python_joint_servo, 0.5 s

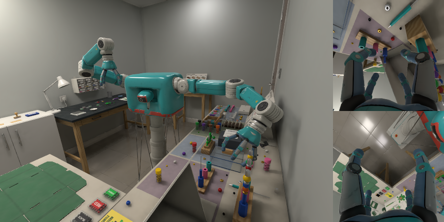R joints 107 36 -49 96 115 -114 3, 350 -60 398, 0 0 -100, 0 100 0, 126, tips 0 -73 123, 72 0 123, 0 72 123, -72 0 123. L joints 8 91 -17 60 -44 73 52, 403 661 138, 45 -44 -78, 12 89 -43, 72, tips 0 43 123, 43 0 123, 0 -42 123, -43 0 123. Torso joints 425. Base. Camera 983 733 496, -80 -52 -29, -53 85 -5
right.servo_j([1.866, 0.627, -0.864, 1.679, 1.998, -1.992, 0.046])
right.gripper.move(0.126)
right.move_thumb(0.000, -0.073, 0.123)
right.move_index(0.072, 0.000, 0.123)
right.move_middle(0.000, 0.072, 0.123)
right.move_ring(-0.072, 0.000, 0.123)
left.servo_j([0.137, 1.595, -0.289, 1.047, -0.775, 1.268, 0.906])
left.gripper.move(0.072)
left.move_thumb(0.000, 0.043, 0.123)
left.move_index(0.043, 0.000, 0.123)
left.move_middle(0.000, -0.042, 0.123)
left.move_ring(-0.043, 0.000, 0.123)
torso.move(0.425)
base.move(0.000, 0.000, 0.000)

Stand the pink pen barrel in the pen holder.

left.servo_j([-0.159, 1.807, -0.293, 1.136, -0.697, 1.076, 1.100])
left.move_thumb(0.000, 0.042, 0.123)
left.move_middle(0.000, -0.043, 0.123)
